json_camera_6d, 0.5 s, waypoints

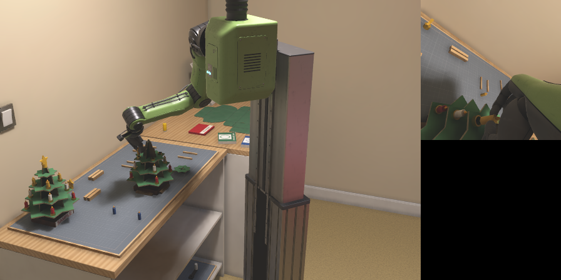R -286 47 1899, 35 77 54, -57 -28 77, 2, tips 18 34 106, 19 57 108, 7 45 65, -10 42 58. Base. Camera 949, -1 -92 -38
{"arm": {"position": [-0.286, 0.047, 1.899], "rotation": [-0.740, 0.579, -0.343, -0.574, -0.276, 0.771], "gripper": 0.002, "thumb": [0.018, 0.034, 0.106], "index": [0.019, 0.057, 0.108], "middle": [0.007, 0.045, 0.065], "ring": [-0.010, 0.042, 0.058]}, "base": [0.000, 0.000, 0.000]}

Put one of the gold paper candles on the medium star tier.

{"arm": {"position": [-0.286, 0.061, 1.905], "rotation": [-0.756, 0.567, -0.327, -0.546, -0.270, 0.793], "gripper": 0.000, "thumb": [0.018, 0.036, 0.105], "index": [0.019, 0.053, 0.106], "middle": [0.007, 0.045, 0.065], "ring": [-0.010, 0.041, 0.058]}, "base": [0.000, 0.000, 0.000]}
